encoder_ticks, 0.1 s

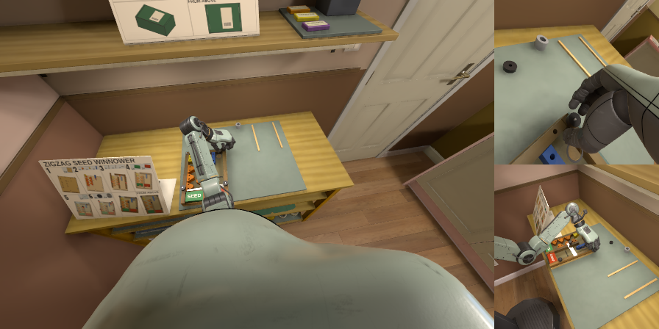R joints -2 30 85 -38 -106 69, 678 -98 76, 0 1 -100, 15 -99 -1, 35, tips 19 29 148, 31 82 149, 8 83 149, -13 49 74. Torso joints 654. Base. Head -20 57. Camera 96 -24 781, 52 -19 -84, -34 -94 0
2026,2388,3018,1615,841,2839,35,19,29,148,31,82,149,8,83,149,-13,49,74,654,0,0,2048,1820,2693

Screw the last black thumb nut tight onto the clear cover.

2026,2390,3024,1615,836,2834,35,19,28,149,30,84,150,8,85,150,-13,48,79,654,0,0,2048,1820,2693
